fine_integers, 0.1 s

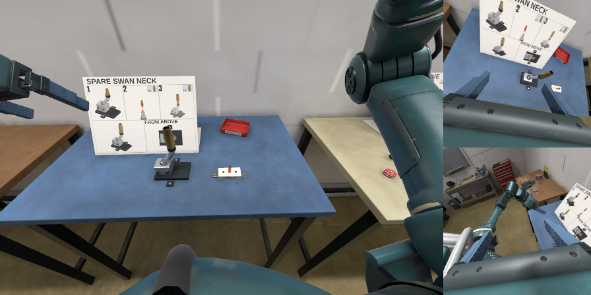R 283 -12 530, 16 88 -45, 97 -22 -9, 110. L 462 240 310, 61 -22 -76, -19 -97 13, 110. Base. Head -13 41. Camera 112 -18 453, 74 -17 -65, -22 -98 0
28266,-1214,53030,-17573,-13249,-9923,11000,46239,23985,30963,27746,-2077,9868,11000,0,0,0,-2208,7070

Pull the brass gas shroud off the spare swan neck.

28262,-1247,53036,-17558,-13246,-9920,11000,48481,18788,27558,27982,-2790,9339,11000,-32,-21,-1,-2178,7044
